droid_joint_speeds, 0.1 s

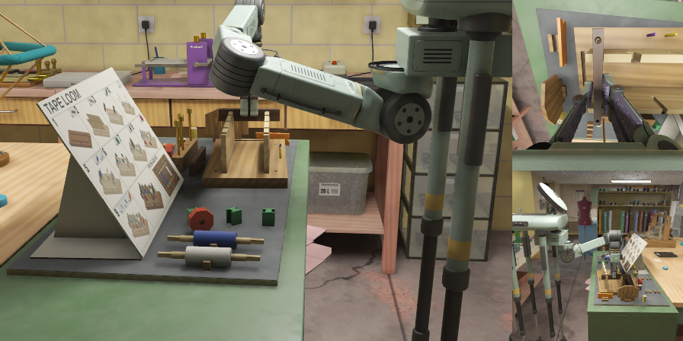R joints -21 106 70 110 69 102 82, 572 -259 992, 1 -1 -100, -7 100 -1, 16. Torso joints 618. Base. Camera 399 1306 1306, 9 -95 -29, -100 -10 0

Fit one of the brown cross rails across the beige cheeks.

[0.00, -0.01, 0.01, 0.00, 0.01, 0.00, 0.00, 0.79, 0.004, 0.000, 0.000, 0.00]
